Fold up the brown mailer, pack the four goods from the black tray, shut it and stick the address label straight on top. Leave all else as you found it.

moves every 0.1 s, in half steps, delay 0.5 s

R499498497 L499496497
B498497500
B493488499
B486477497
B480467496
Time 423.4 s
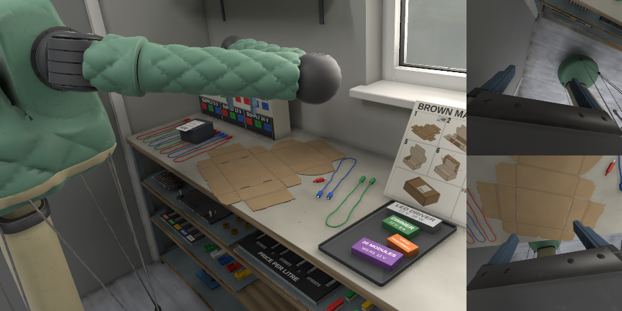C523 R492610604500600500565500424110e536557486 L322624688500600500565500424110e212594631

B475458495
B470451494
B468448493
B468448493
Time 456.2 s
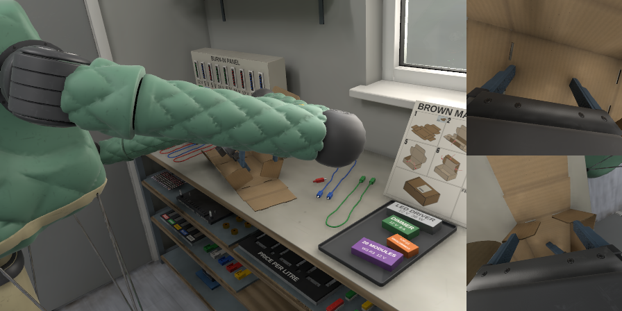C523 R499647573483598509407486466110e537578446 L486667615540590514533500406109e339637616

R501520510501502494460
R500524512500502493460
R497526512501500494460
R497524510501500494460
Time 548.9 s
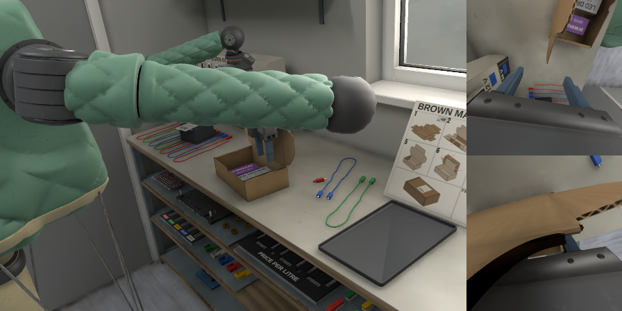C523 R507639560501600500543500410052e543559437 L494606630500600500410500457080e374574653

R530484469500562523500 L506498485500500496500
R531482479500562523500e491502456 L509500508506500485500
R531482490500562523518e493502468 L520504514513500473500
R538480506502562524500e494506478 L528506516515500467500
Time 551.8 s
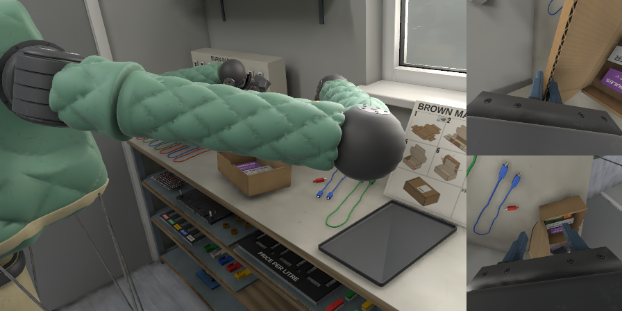C523 R536625548465585539411483458070e538562402 L523616615565569531437572470008e371590648

hold
hold
R496494500 L512526507506498482500
L520544509511500474523
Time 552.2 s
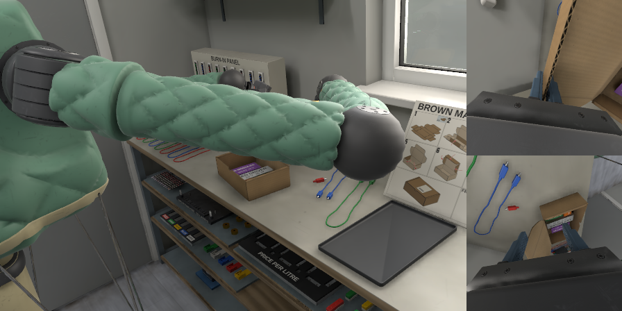C523 R536626548465585539411483458070e538562402 L524616616567567532439574471007e371590647

L483504497498500503500
L439454485481500537532
L417436507474502549500
R496496500 L414442540471504546500
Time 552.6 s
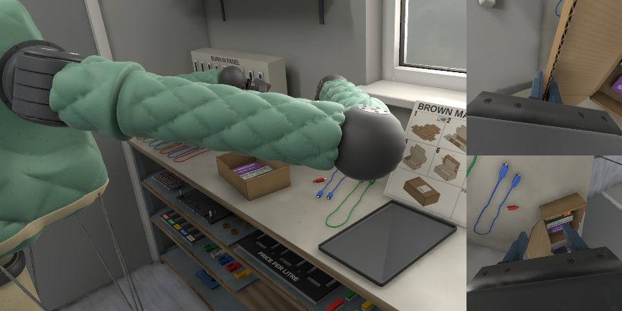C523 R536625548465585539411483458070e538562402 L525618616569564533443577472007e370592646

L423464573470508536500
L434486598468510528530
L441506605460510525500
L446516600452512527500
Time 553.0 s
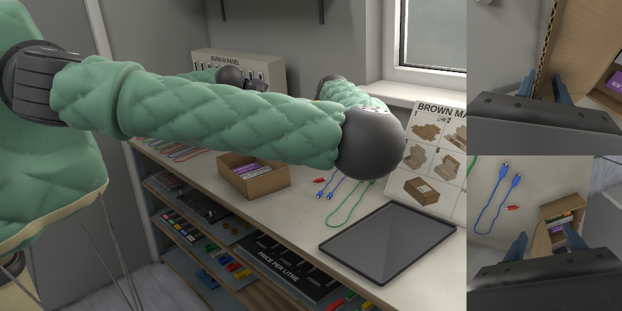C523 R536626548465585539411483458070e538562402 L516613616558577527431564466040e368586650

L456536560447508532500
L464554518443504534500
L470566487441502533500
L473562482447502532500
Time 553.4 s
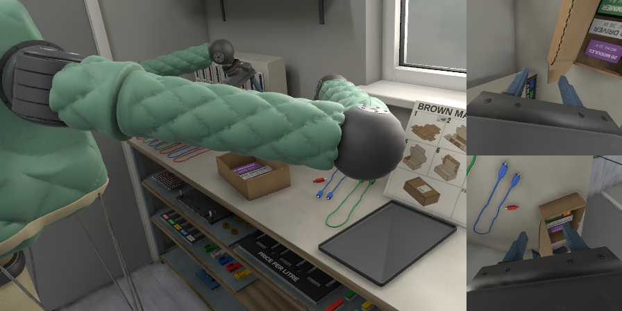C523 R536625548465585539411483458070e538562402 L502610635540592502417537459070e357577656

L483538485466502519500
L491514495486500508500
L495498497499500502500
L497496498
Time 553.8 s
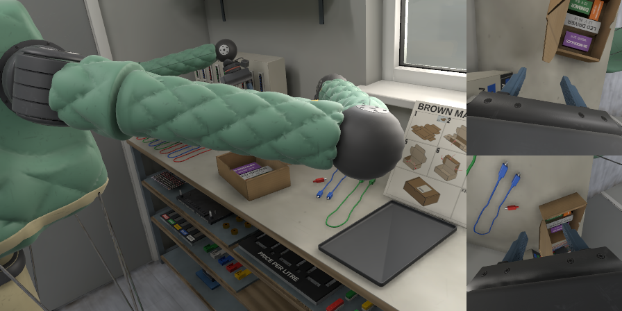C523 R536625548465585539411483458070e538562402 L494621642517591462411498455070e358581655

hold
hold
hold
hold
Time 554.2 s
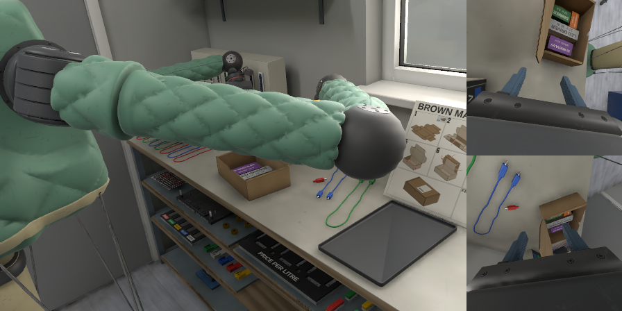C523 R536625548465585539411483458070e538562402 L492626640509585448411483457070e361585653

R497496501 L497498501e515496497
R496496502 L496496502
L496496502
hold
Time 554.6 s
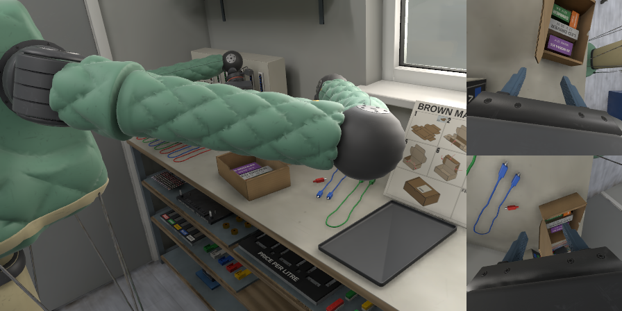C523 R536625548465585539411483458070e538562402 L492626640508585448411483457070e361585652

hold
hold
R482510550497502505480 L530508457497500505480
R470522591495502509460 L557516422497502510460
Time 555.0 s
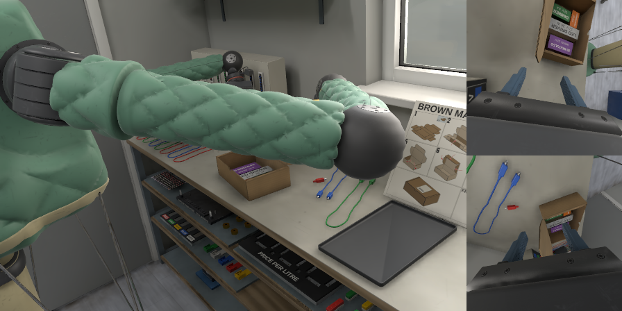C523 R536625549465585539411483458070e538562402 L492626641508585448411483457070e361584653

R476520574496500507460 L546514437498502508460
R491506527498500503460 L516504477498500503462
R496494500500502500463
hold
hold
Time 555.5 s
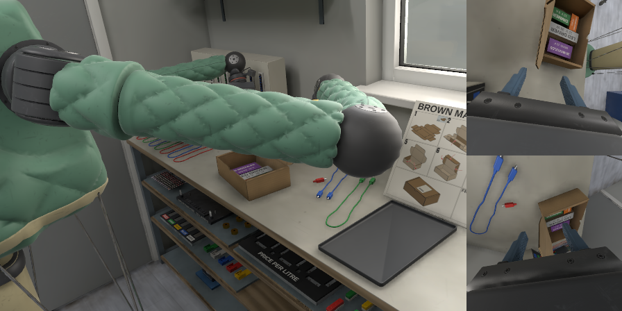C523 R533628558462585537411479459067e540565412 L498628632505585447412479458046e369586650

R497498501
hold
R499500502500504500500 L500500500502496501500
R489496498495528497500 L493496496508472502500
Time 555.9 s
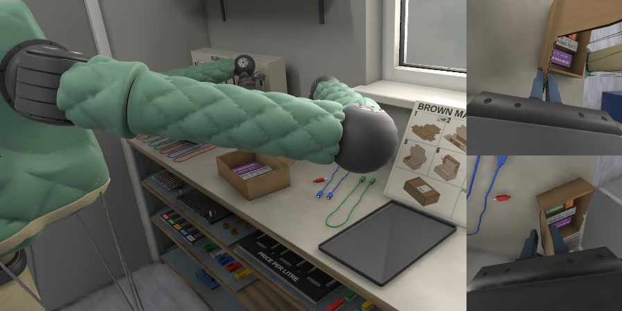C523 R532629561461585537411477459006e540566415 L500629629504584446412477458007e371587649

R482492494488556493500 L484492491511444504500e458500513
R475488495486570492500 L479488485513430505500
R474488497486572492500 L480488483515428506500
R476490502485572494500e502508524 L485492482515428506497
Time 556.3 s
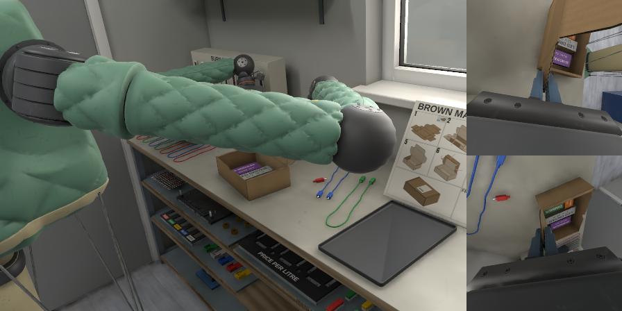C523 R532629562462585537411477460006e540566416 L501629630504584447413477457007e371587649

R478494506485572494500 L490496481515430506500
R478496510483574493500 L494498478515428506500
R477494512483576493500 L495494476515424506503
R480494511488562493500 L494492478510438506500
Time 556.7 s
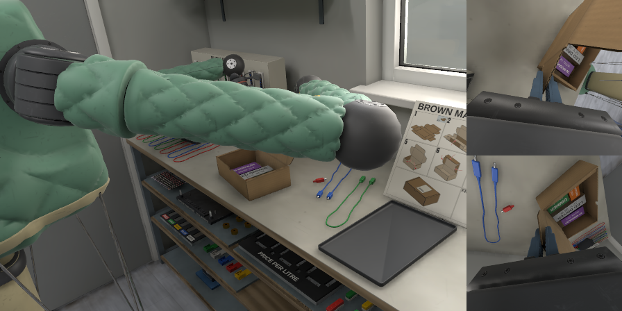C523 R528628561485590541402480506007e540562412 L497628627522590462442480421008e358586653

R487496506493532496500 L496494486505466503500
hold
hold
R491496508493532496500 L498496483507468504500
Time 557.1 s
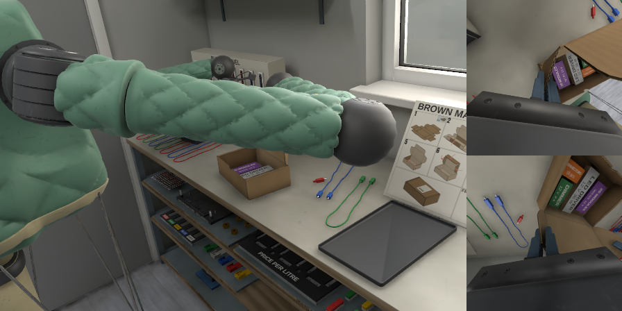C523 R524627562510594532419488558007e541565421 L496627623531594488492490401006e354586653

R482494519485566494500 L502494469515436506500
R481496533483580493500 L511496462517422507500
R486498536483576493500e490520621 L516498465515424506500
R490498522490546494500e492510581 L511498477509454505500
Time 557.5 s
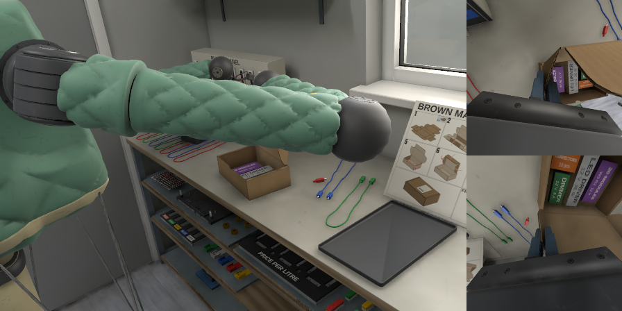C523 R522627563516595528428491569006e541566425 L495627621531595495507492401006e355587653

R494490506495516497523 L502492489503482502524
R495448485500498500500 L486454504502496501500
R496408472503484502528 L474416517497496501537
R508418463511454504500 L476424541480484502500e486474515
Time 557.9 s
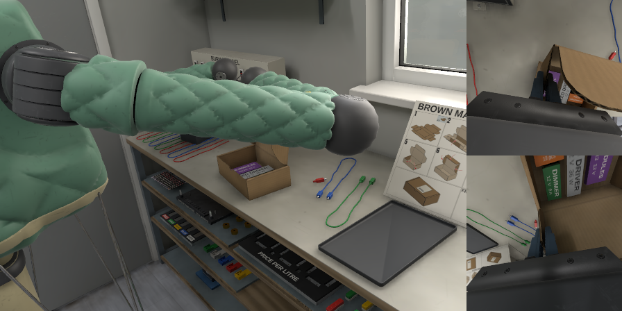C523 R519627569529596506471503596006e540569445 L497627615523595519555503417006e367591648

R518456462518424506500 L486460559460472505500e487492506
R527476462519410507500 L501484566453468505500
R528484463519408507500e497470382 L511494564455470506505
R525490468517414503500e495470402 L522506554458472505500
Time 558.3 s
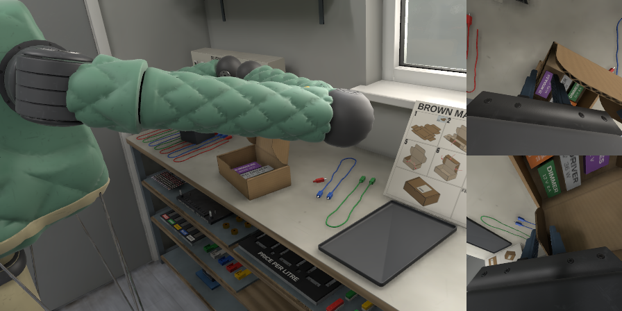C523 R519617567530595504473504596035e541565445 L496618616520595522563505422045e368588649

R522492474514418499500e494474431 L534518545460472505500
R519496479510416494510e497472454 L539528532463474504500
R521498484506414485500 L534532501468478502500
R520502489503412479500 L524532479477484500500
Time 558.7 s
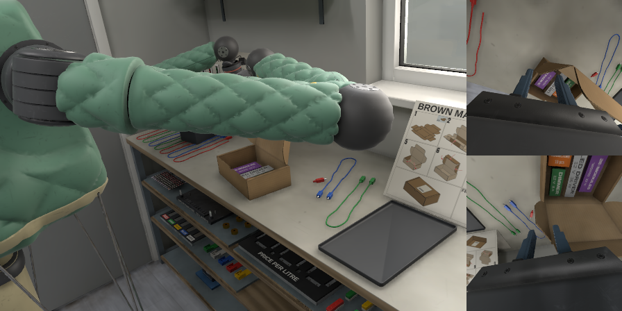C523 R523610559514594531422491563034e542558419 L495613630515599495578485439050e365588650

R519506490501410478500 L512522479488490500500
R520506493502412476505 L502504492
R523508497503414474500 L498498496500500500500
R527512502503418474500e506502529
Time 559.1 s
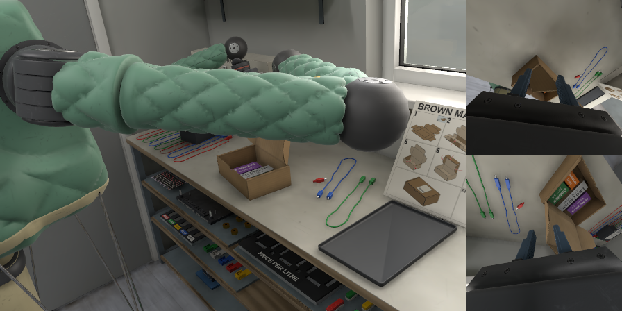C523 R529610555496591541400493506044e541552406 L503618636515594471588474461050e370593646

R532518512505424475500e507504539 L497496501
R535524523509432477500
R518530533509446480500
R491534543507460483500
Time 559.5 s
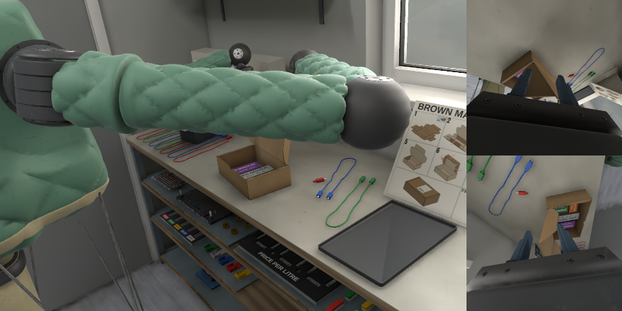C523 R534612553486592537418510444049e541552407 L505621633516593466590472466050e372596644

R463524543503476490500 L490496481
R441506537 L482494452
R429498526 L472496437
R425500514501500498503 L466500436500500500503
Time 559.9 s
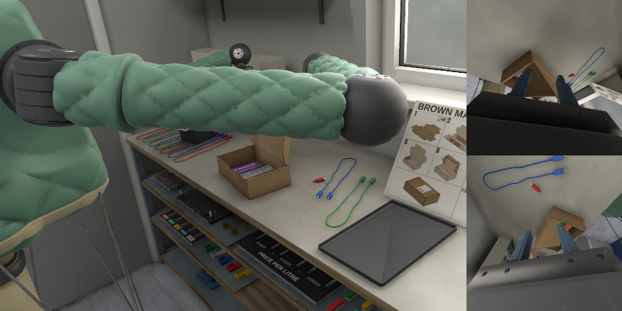C523 R540618558484593534458525413049e542553413 L505621633516593466590472466050e372596644

R425506510504494498500e500512528 L461508436498506496500
R428512512508486498506e499518522 L462512438496514491506
R429518510514478496500e496524514 L462518443494522487500
R436524502517472494500 L460524449493528484500
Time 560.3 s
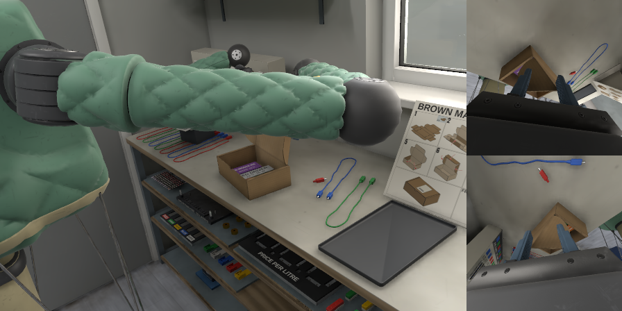C523 R530621566484593534469528409049e543556421 L502621625516593466590472466050e369598644

R446528494518470492500 L459530460492530482500
R449534489521470492503 L457536466493532480500
R454538487521472492500 L462540471494530478500
R460542486519472490500 L464544474494530478503
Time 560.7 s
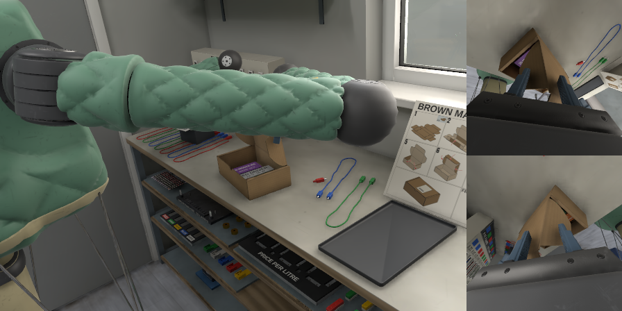C523 R515624568483591537478533408056e542559423 L494624612518591463584466458056e361603643

R471532490516478493500 L475534483496522484500
L489516491
L497504498500502500500
R497498501 L498500499
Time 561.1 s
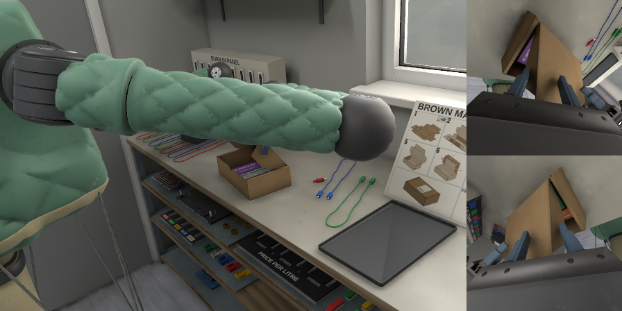C523 R504632566479586546501547412059e541565419 L486631605522586455567453443057e350609641

hold
hold
R527504502501496498500
R553512505504492498493
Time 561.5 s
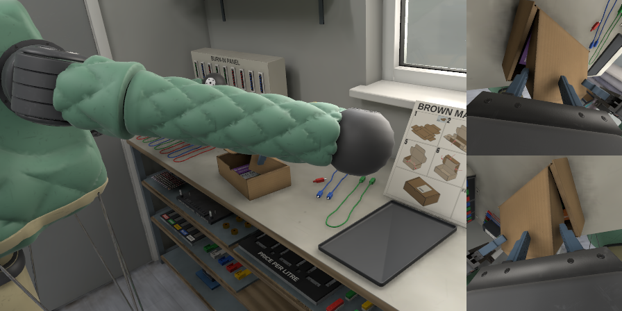C523 R500636565477584550511553416059e539568416 L482636603523584451558447438060e345611640

R551516511508486493500
R536518514513480489500
R528516516514476487500
R523518516513478489500e501510519 L497494501501500498500
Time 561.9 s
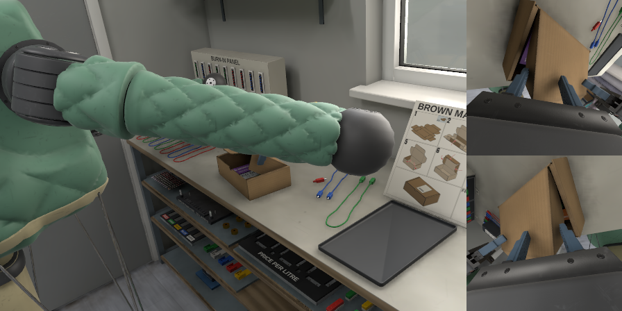C523 R503637565477584549513553416059e539568416 L482636603523584451558448438061e345611639

R513524510509486492500 L491466516506496497500
R501530503505494496500 L481438528514492492470
R494520499 L469428510525496480500e463464524
L461432480537500468460
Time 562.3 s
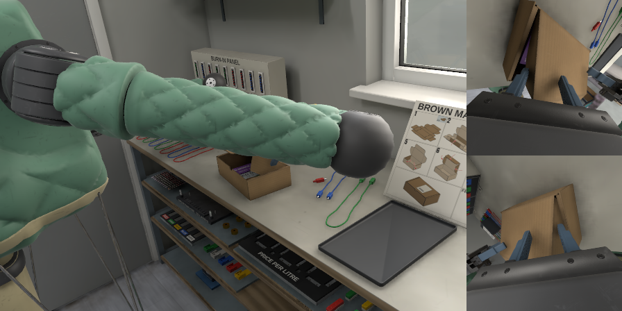C523 R512641568475581553527558423052e539569416 L482636603523584451558448438060e345611640

L470452448543502470460
L481470426547502474470
L494486411549502480500
R495512497 L500496405547502483500
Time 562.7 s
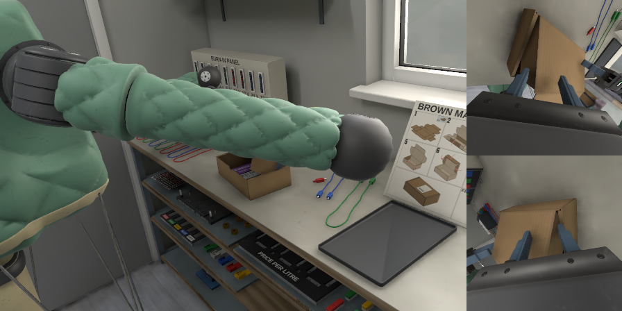C523 R514645570474580555535561428051e539570417 L479626606531587461556450434052e339606644

L502498402546504485500
L500500409541502485500
L497524442527500490500
L494552478509500496500
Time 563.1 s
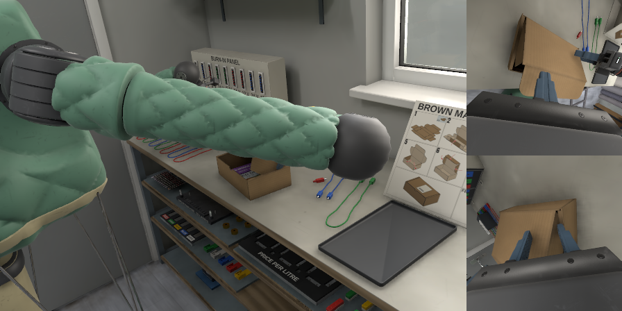C523 R514645570475580555535560428052e539570417 L474619592548587491547466418000e337606644

L497558501
L503546506
L511534509
L516532509e504504498
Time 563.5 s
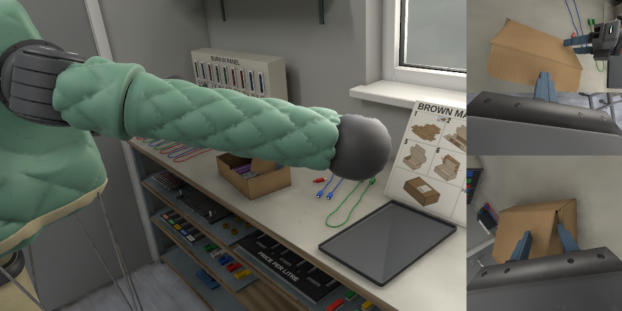C523 R514645569474580555535561428051e539570417 L475621574556581515543486411000e347613638

R494510499496500500500 L515528511
R493512500494500499500 L514522513
R493512500494500499500 L514520515
R493512500494500499500 L513516517
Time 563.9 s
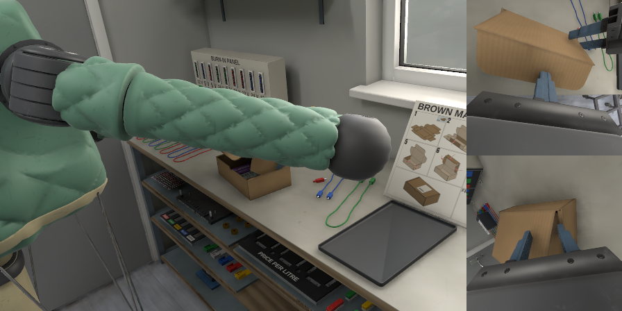C523 R514645569475580555535560428051e539570417 L476632575557581515543486411000e344617635

R493512500492500498500 L512512519
R493512500492500498500 L510510515
R493514500487500495500 L503512506
R493518500478500490500 L496516500
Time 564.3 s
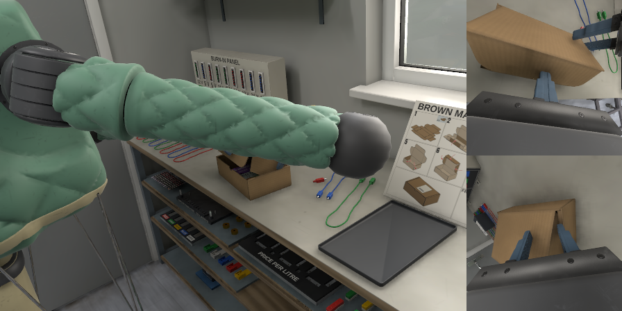C523 R514645570476582552536558427051e539570419 L479637576557581514543486411000e344618635

R492518502477500489500 L490520497
R492518502477500489500 L488522497
R492518502477500491500 L488524497
R492518502477500491500 L481520496
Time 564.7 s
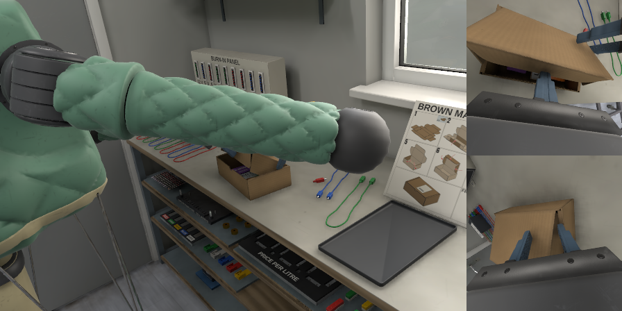C523 R514646570478585547537552423052e540569422 L481640579556581514543486411000e343618635

R493514500478500490500 L451492492504502500500e471488511
R492508498478502490500 L420462495511504502500e453470526
R492502498478502490500 L413454537526508503500e442448540
R490498497478500490500 L427462585539514504500e436430551
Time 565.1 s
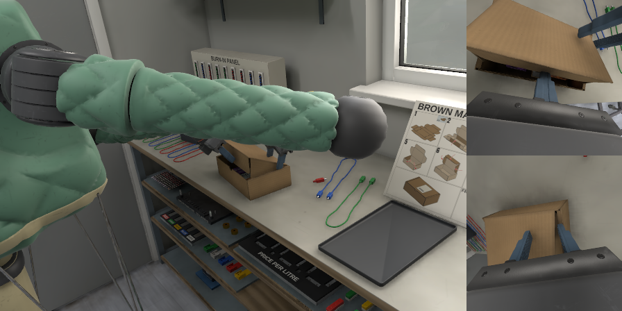C523 R514647570485593533541536416052e541565431 L478646578556581514543486411000e340620633

R487506490475500488500 L435464608544516507500e432418553
R485514482470500485500 L438466610544516507500e430416545
R486514480470500485500 L438466610547516507500e425416537
R488506484473500487500 L438464610547516507500e422416531
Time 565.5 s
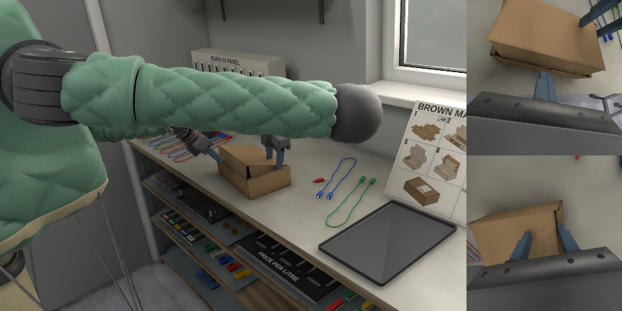C523 R513648570492598518542520412052e542562441 L465641580556580521540496408000e331614638

R493504489482500492500 L439468608546516508500e420418523
R496496491494500499483 L442472607546516508524e420422514
R500466488502500504500 L443484610549516508500e418428505
R506430485509500505500 L445494609549516508500e424434500
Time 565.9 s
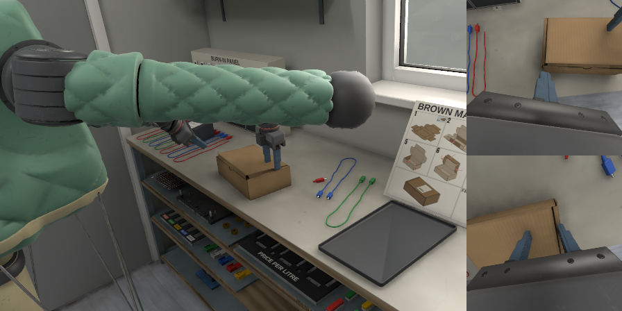C523 R511649568501600499543498410053e542559452 L452634604556573540528528408000e314596648

R511410485513500505500 L446506608547516507500e431442495
R510418483510500506500 L447516606547516507500
R509448489505500503500 L449522607547516507500
L450522610547516507500
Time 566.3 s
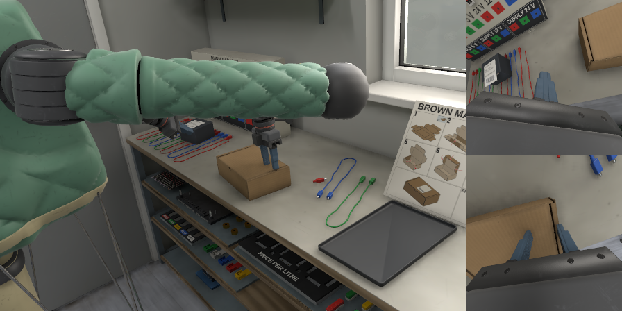C523 R511647567504600493543492410035e542556454 L439629629558559556514560421017e295578651

L450524610547516507500
L451524608547516507500
L451522604544516507500
L453518597543516506500e490488497
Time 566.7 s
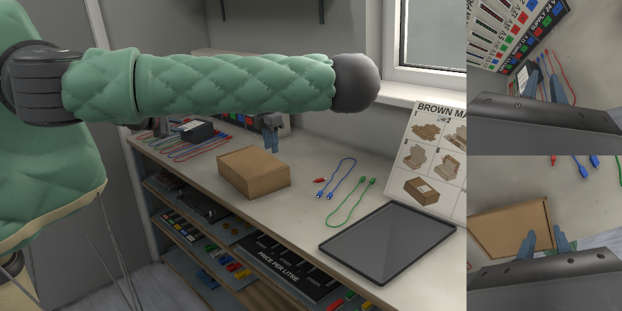C523 R513631564500600500543500410035e544550445 L427632652563541566502584446024e279566649

L469508556527510504500
L491500516
hold
hold
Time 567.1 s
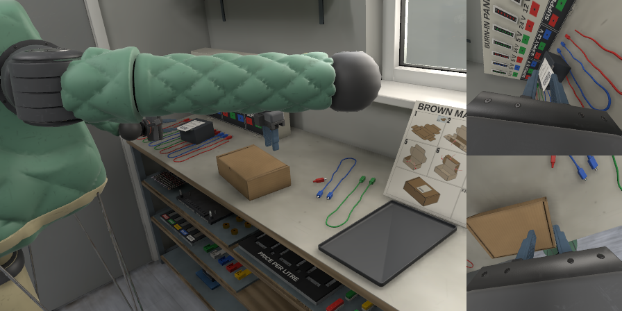C523 R513631565500600500543500410035e544550445 L417638677570521569492597478024e271560647

hold
hold
hold
hold
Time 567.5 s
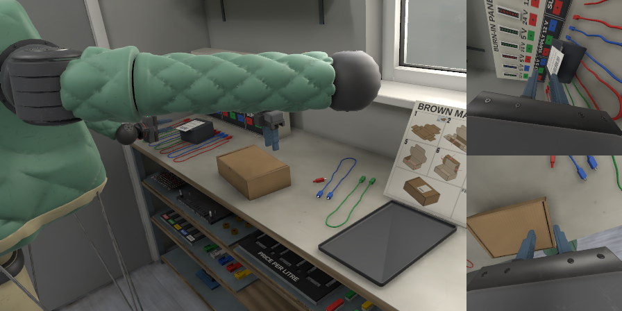C523 R513631565500600500543500410035e544550445 L413640684573514567490599491024e270558646

R500496496 L500496496
hold
R500498496 L500496496
hold
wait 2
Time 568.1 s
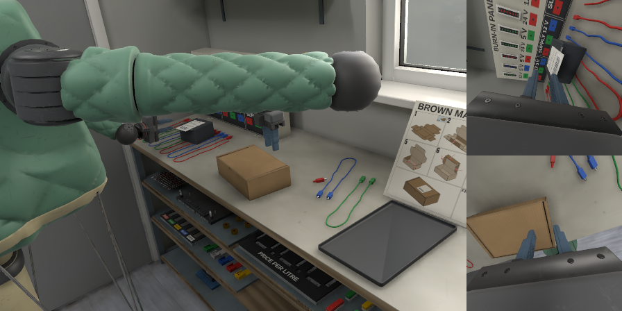C523 R513631565500600500543500410035e544550445 L413640684572514568490599490024e270558646

L516524509
L531548523501500498500
L536546526
L533530526
L532512525
